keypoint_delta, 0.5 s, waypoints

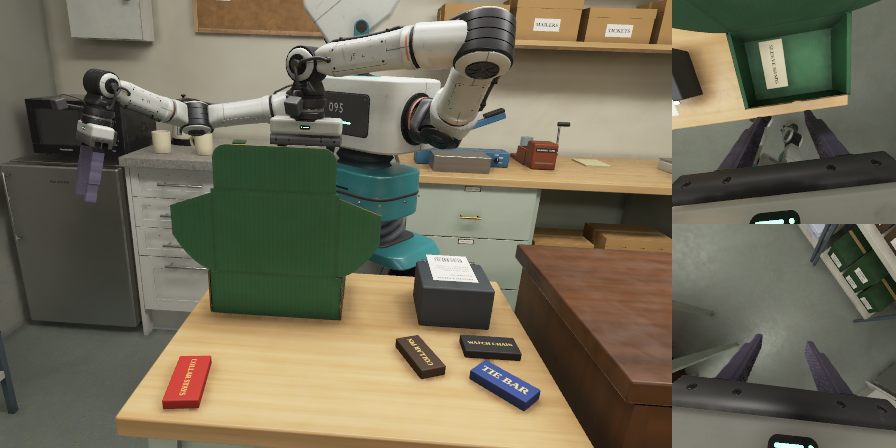R -584 309 1063, -19 97 -17, -65 1 76, 73. L -50 259 866, 0 100 0, -100 0 7, 69. Base. Camera 417, 1 32 95, 100 -3 0

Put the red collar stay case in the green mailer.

R500500500 L500500500 B502500523
